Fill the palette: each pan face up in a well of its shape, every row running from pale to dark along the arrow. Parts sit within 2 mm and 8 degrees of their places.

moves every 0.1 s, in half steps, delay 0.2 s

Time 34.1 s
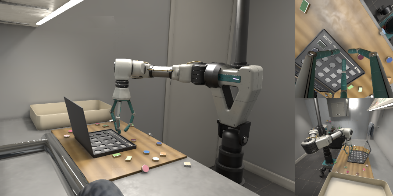C511 R477586491500600500583501445031t500478699i519511700m481511699e487521581

R551508474498484500500
R530510486500492500500
hold
R507500497
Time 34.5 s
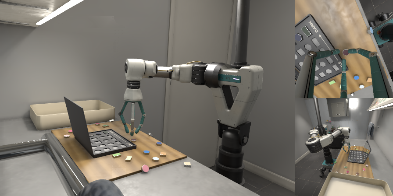C511 R488586486500600500590500456031t500478699i519511700m481511699e485521577

hold
hold
R502520498
R502538500e504512509
R502542500
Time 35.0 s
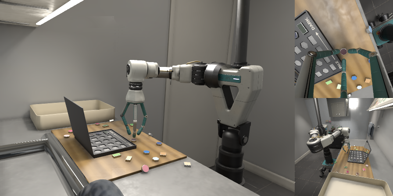C511 R489588485500600500591500458031t500478699i519511700m481511699e485522576

R500532500
R502518500
R502508498
R502502498
